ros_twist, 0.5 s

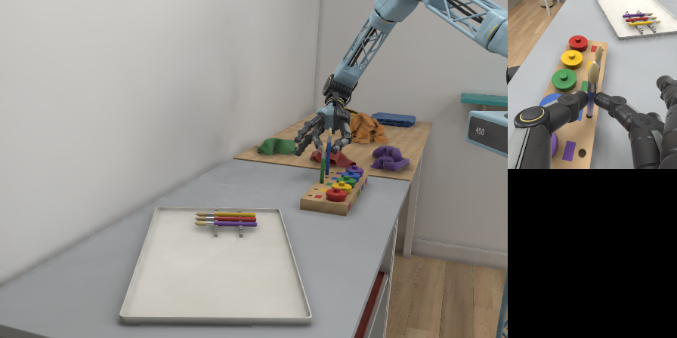R 407 -497 128, 31 76 -57, 93 -38 0, 6, tips 0 -17 175, 30 95 176, 0 12 178, -30 95 176. Base. Camera 963 1181 510, -18 -95 -25, -98 18 4

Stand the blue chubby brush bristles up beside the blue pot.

twist: {linear: {x: -0.001, y: 0.001, z: -0.005}, angular: {x: 0.00, y: -0.01, z: 0.00}}
gripper: {position: 0.000}
thumb: {thumb_x: 0.000, thumb_y: 0.000, thumb_z: 0.000}
index: {index_x: 0.000, index_y: 0.000, index_z: 0.000}
middle: {middle_x: 0.000, middle_y: 0.000, middle_z: 0.000}
ring: {ring_x: 0.000, ring_y: 0.000, ring_z: 0.000}
cmd_vel: {linear: {x: 0.000, y: 0.000}, angular: {z: -0.002}}
